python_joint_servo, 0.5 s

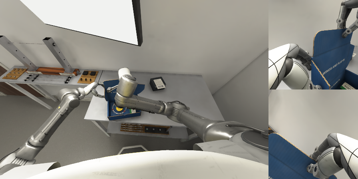R joints 35 13 -58 121 -17 -100 60, 563 19 1070, 37 0 -93, 92 7 37, 0, tips 17 41 134, 24 54 135, 4 54 135, -12 54 132. L joints 7 41 -22 122 58 -44 24, 547 159 972, 1 -64 -77, -91 31 -27, 48, tips 13 -18 134, 24 -83 135, 7 -83 135, -11 -83 132. Torso joints 843. Base. Head -6 53. Camera 128 -6 1534, 60 -7 -80, -11 -99 0
right.servo_j([0.612, 0.231, -1.013, 2.108, -0.300, -1.737, 1.053])
right.gripper.move(0.000)
right.move_thumb(0.017, 0.041, 0.134)
right.move_index(0.024, 0.054, 0.135)
right.move_middle(0.004, 0.054, 0.135)
right.move_ring(-0.012, 0.054, 0.132)
left.servo_j([0.118, 0.709, -0.384, 2.123, 1.005, -0.773, 0.417])
left.gripper.move(0.048)
left.move_thumb(0.013, -0.018, 0.134)
left.move_index(0.024, -0.083, 0.135)
left.move_middle(0.007, -0.083, 0.135)
left.move_ring(-0.011, -0.083, 0.132)
torso.move(0.843)
base.move(0.000, 0.000, 0.000)
head.move(-0.109, 0.923)

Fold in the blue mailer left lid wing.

right.servo_j([0.611, 0.230, -1.015, 2.104, -0.307, -1.736, 1.058])
right.move_thumb(0.017, 0.078, 0.115)
right.move_index(0.020, 0.033, 0.124)
right.move_middle(0.006, 0.043, 0.129)
right.move_ring(-0.011, 0.046, 0.128)
left.servo_j([0.108, 0.594, -0.387, 2.108, 0.893, -0.800, 0.563])
left.gripper.move(0.037)
left.move_thumb(0.014, -0.027, 0.133)
left.move_index(0.024, -0.079, 0.135)
left.move_middle(0.007, -0.081, 0.135)
left.move_ring(-0.011, -0.077, 0.132)
